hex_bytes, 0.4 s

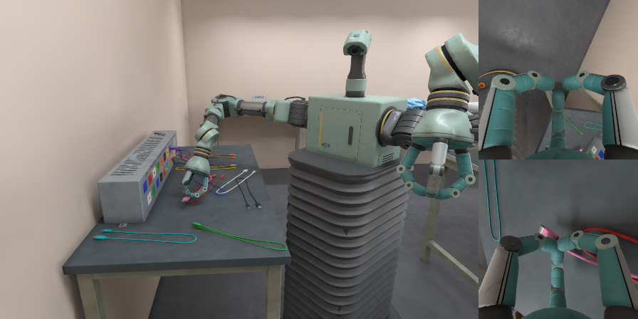R -188 449 989, -27 84 -46, 42 54 73, 0, tips 0 -7 132, 9 2 131, -5 2 133. L 323 218 467, -21 93 -31, -50 -38 -78, 12, tips 0 14 132, 12 -7 132, -12 -7 133. Base. Camera 487, 0 30 95, 100 2 0

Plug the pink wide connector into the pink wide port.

84D76367581885187DE20800800800800800800800800800800800800800800800E92800800800800800800800800800800800800
